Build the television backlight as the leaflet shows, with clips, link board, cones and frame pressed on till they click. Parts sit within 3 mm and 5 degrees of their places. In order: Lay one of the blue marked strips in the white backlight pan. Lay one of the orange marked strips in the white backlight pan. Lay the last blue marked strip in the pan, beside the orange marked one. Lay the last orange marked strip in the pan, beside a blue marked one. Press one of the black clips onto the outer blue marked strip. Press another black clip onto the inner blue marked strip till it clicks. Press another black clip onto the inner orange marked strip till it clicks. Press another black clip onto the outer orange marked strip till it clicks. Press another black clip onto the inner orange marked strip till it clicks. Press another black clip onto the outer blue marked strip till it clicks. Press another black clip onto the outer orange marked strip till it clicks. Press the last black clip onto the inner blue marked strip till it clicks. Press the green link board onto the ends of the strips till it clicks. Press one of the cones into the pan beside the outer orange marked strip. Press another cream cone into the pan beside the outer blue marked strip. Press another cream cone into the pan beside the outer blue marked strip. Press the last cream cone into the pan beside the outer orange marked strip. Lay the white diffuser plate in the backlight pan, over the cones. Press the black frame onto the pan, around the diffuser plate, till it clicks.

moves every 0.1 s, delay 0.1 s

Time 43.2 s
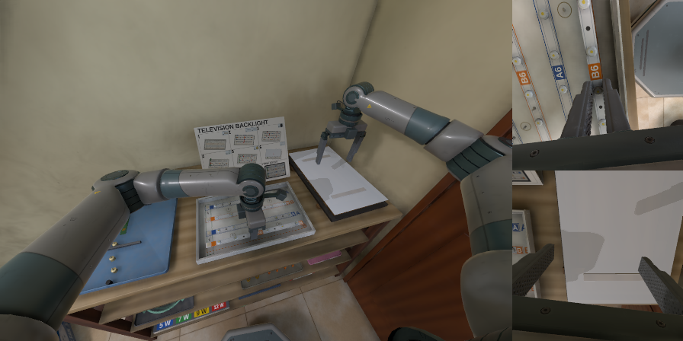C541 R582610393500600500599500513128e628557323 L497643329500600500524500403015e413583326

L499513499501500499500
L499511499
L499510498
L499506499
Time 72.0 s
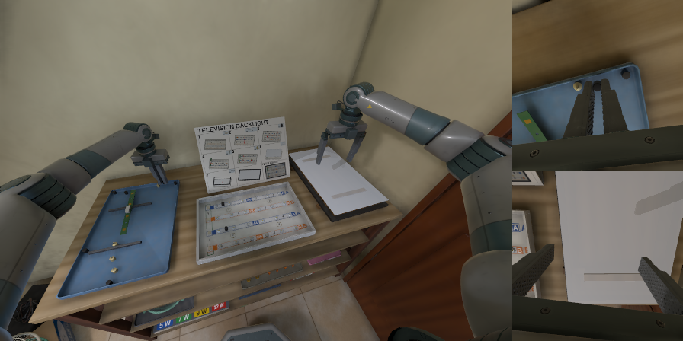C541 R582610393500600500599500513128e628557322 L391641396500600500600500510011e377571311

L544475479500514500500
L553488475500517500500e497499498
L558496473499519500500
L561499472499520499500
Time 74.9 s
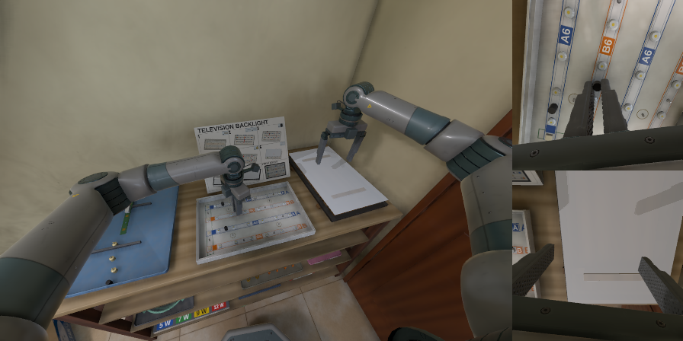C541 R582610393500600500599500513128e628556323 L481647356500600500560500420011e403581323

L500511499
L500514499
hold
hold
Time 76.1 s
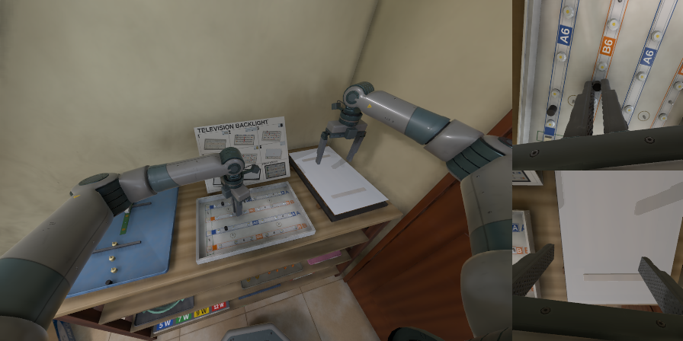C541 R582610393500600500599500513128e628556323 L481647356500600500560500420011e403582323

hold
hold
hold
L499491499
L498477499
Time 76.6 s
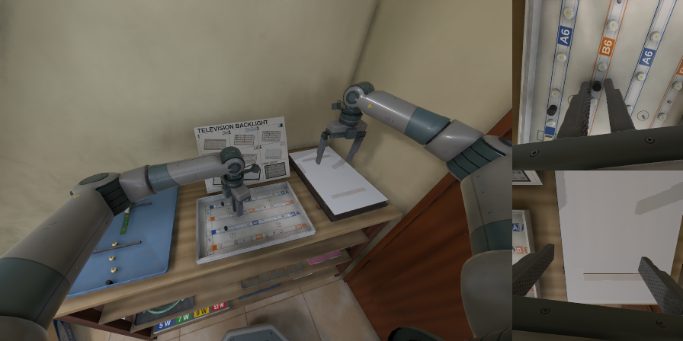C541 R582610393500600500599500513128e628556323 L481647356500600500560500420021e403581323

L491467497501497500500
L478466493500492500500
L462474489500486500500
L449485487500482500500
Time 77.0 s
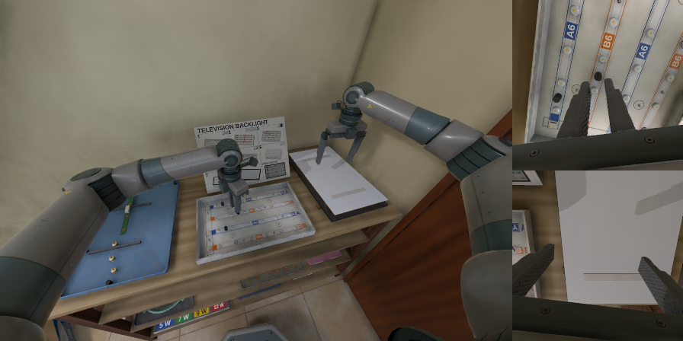C541 R582610393500600500599500513128e628556323 L477637355500600500564500423021e396576322

L441495485500479500500
L439499485500478500500e449499470
L439499485499478500500e451497468
L439499485499478500500
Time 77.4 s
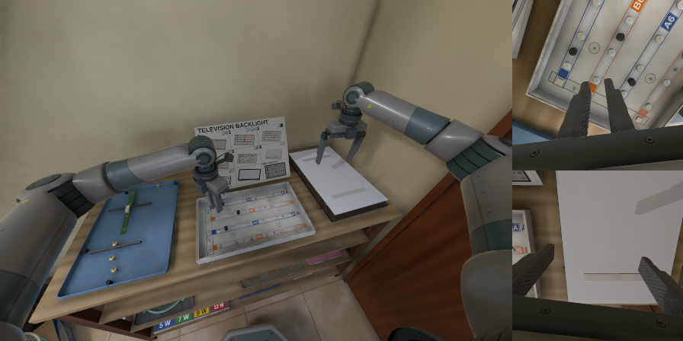C541 R582610393500600500599500513128e628556323 L457634350500600501581500442021e379575312

L439499485499478500500
L438500484500478500500
L438499484500478500500
L438500484500477500500
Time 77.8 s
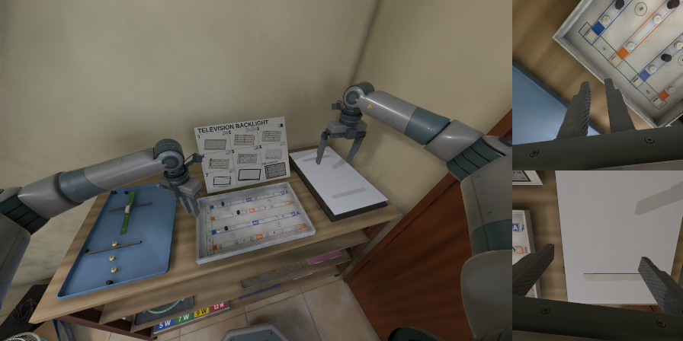C541 R582610393500600500599500513128e628557323 L436634346500600500594500466021e362575297

L439499485500477500500
L439499485500478501500
L440499484500478501500
L443499482500478500500e473489457
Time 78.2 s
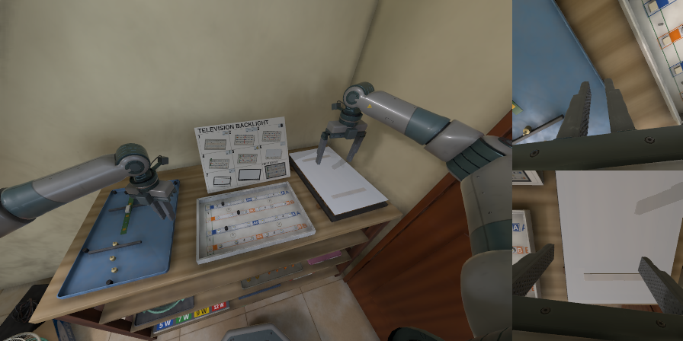C541 R582610394500600500599500513128e628557323 L414634341500600500600500493021e349573281

L448499477499478500500
L454499471500479500500
L463499462500484500500
L470500451500491501500
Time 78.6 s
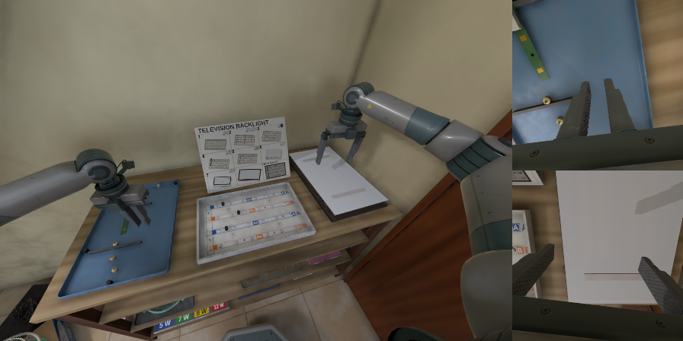C541 R582610394500600500599500513128e628557323 L396634333500600500598500519021e340569264

L480499443
L489499437
L496500436
L500502437
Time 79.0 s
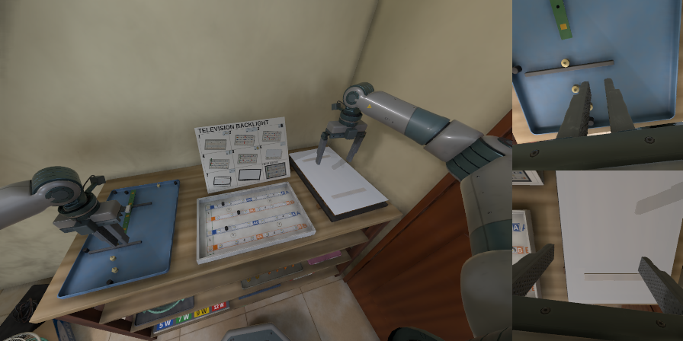C541 R582610394500600500599500513128e628557323 L389634313499600501597500524021e334564245

L501507448
L501515464
L501517481
L500512492
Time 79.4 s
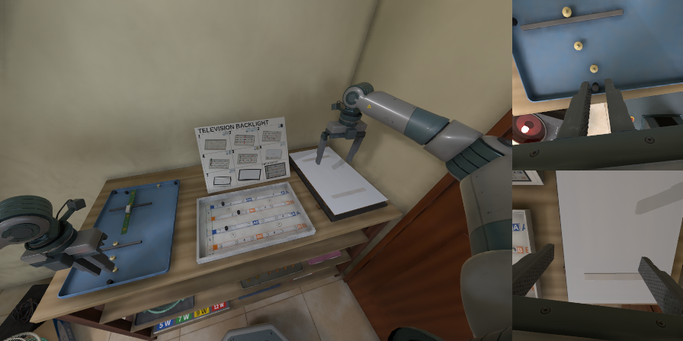C541 R582610394500600500599500513128e628557324 L389638297499600501597500524021e333561234

hold
hold
hold
L498504499
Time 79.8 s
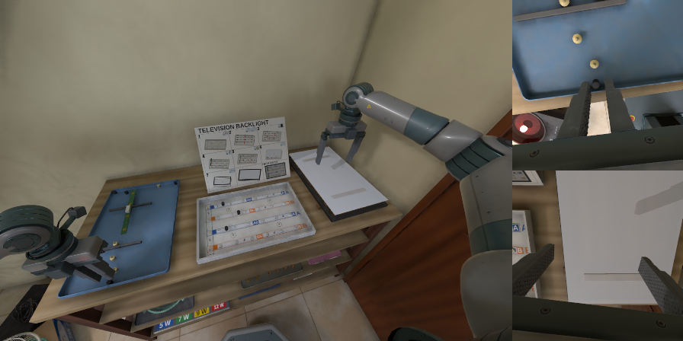C541 R582610394500600500599500513128e628557323 L389640296500600500597500524021e333561233

L497510499
L497514499
L499515499
L500514499
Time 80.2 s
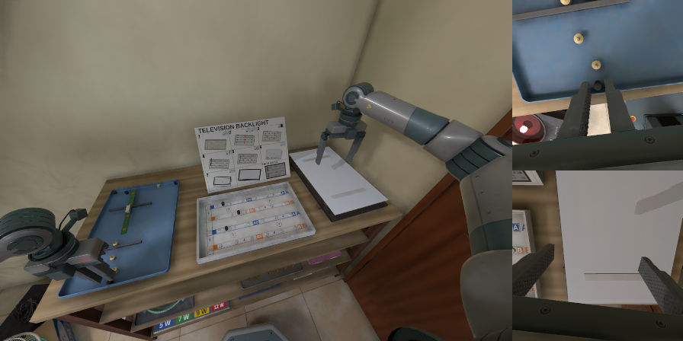C541 R582610394500600500599500513128e628557323 L388643296500600500597500524021e333562233

L500514499
L500509499
hold
hold
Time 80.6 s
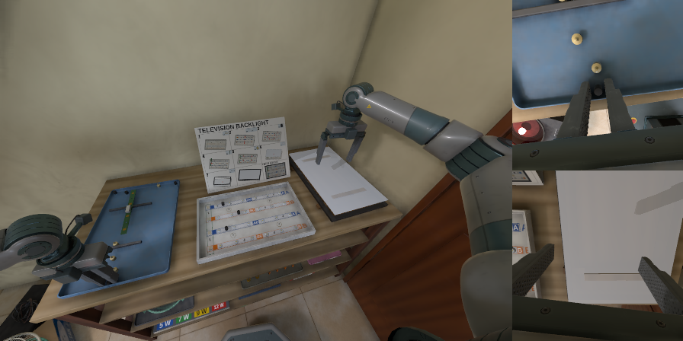C541 R582610394500600500599500513128e628557323 L388648296500600500597500524021e333563233

hold
L500500499500500500478
hold
hold
hold
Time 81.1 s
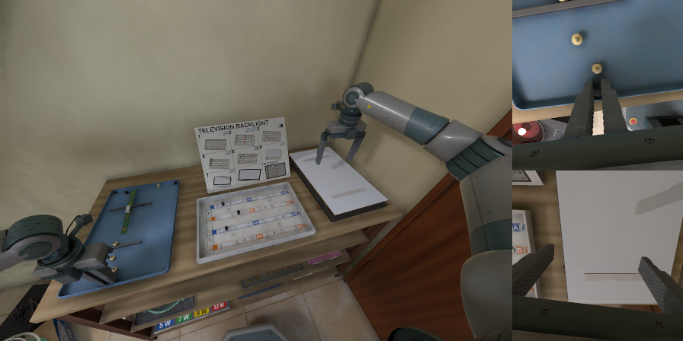C541 R582610394500600500599500513128e628557323 L388648296500600500597500524011e333564233

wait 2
L501485499
L502470501
L509461510500504500500
L518463520500509500500
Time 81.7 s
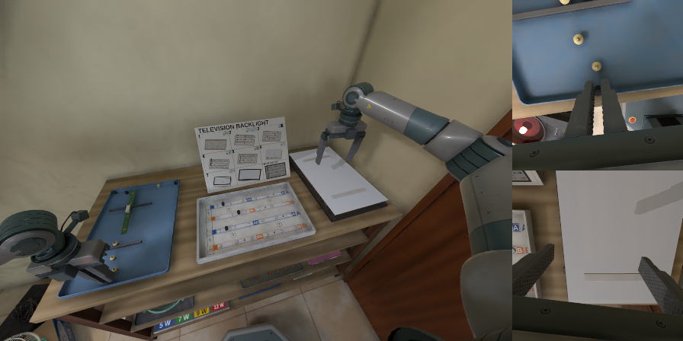C541 R582610394500600500599500513128e628557323 L388642296500600500597500524011e333562233

L532475529500515500500e507513551
L543488533500520500500e513516566
L554496529500522500500e518520572
L560499522500523500500
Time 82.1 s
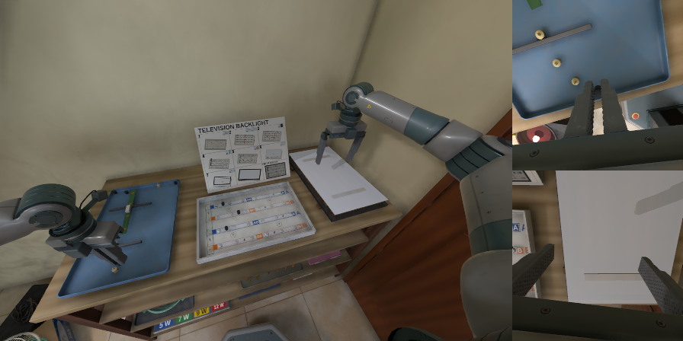C541 R582610394500600500599500513128e628557323 L400634306500600500600500505011e335565247

L564499516500522500500
L565499514500522499500
L565499514500522499500
L565500514500523499500
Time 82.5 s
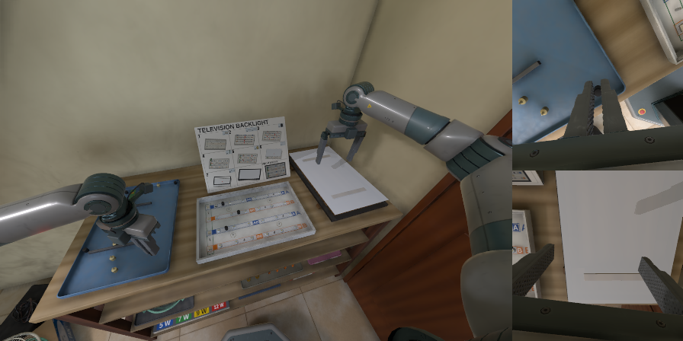C541 R582610394500600500599500513128e628556323 L422634312500600500598500478011e344572272

L564500514501523500500
L564499515501523500500
L564499515500522500500e553506557
L565499514500522499500
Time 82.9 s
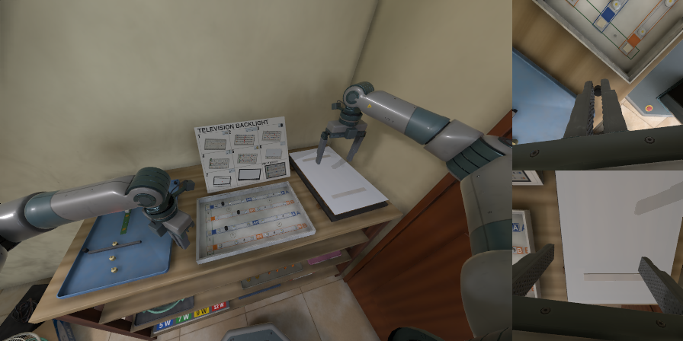C541 R582610394500600500599500513128e628556323 L447634318499600500586500449011e366578300

L564499514500522499500
L564499514500523499500
L564499514500523500500
L563500514501522500500
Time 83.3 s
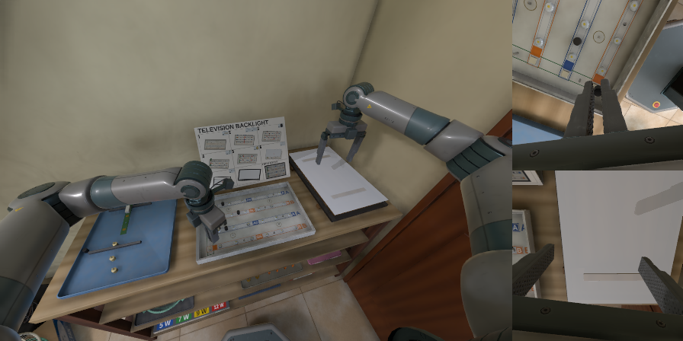C541 R582610394500600500599500513128e628557323 L470634323499600499568500427011e387579316

L557503513501521499500
L549507510501519499500
L533515507501513499500
L519520504
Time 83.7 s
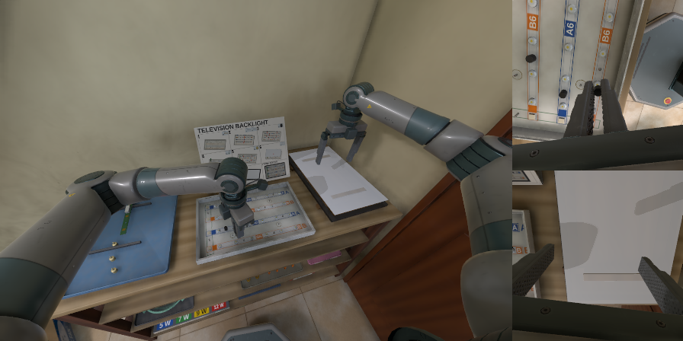C541 R582610393500600500599500513128e628557323 L488637327499600500550500413011e404580324

L508517501
hold
hold
hold
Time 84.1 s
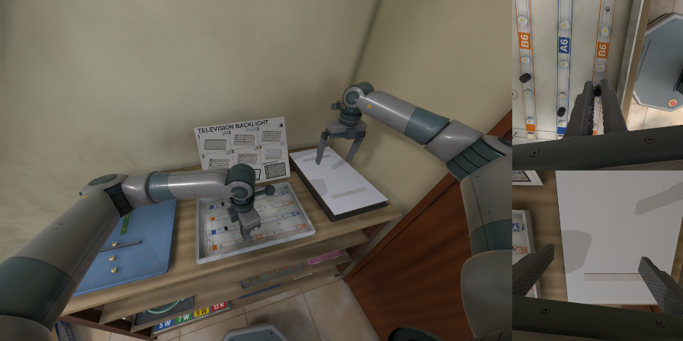C541 R582610393500600500599500513128e628557323 L490641328500600500548500413011e406583324

hold
hold
hold
L498499499
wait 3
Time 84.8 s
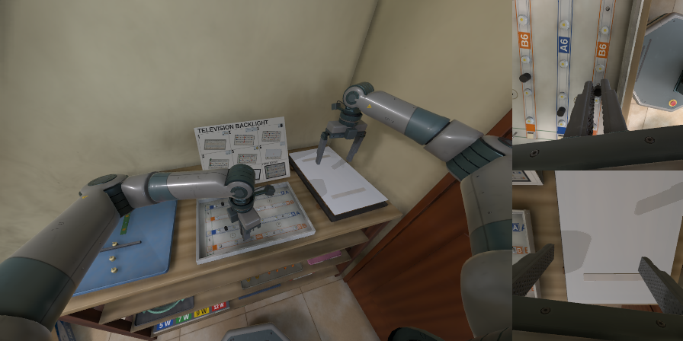C541 R582610393500600500599500513128e628557323 L490641328500600500549500413011e406583324

L499505499
L499511499
L499516499
L499515499
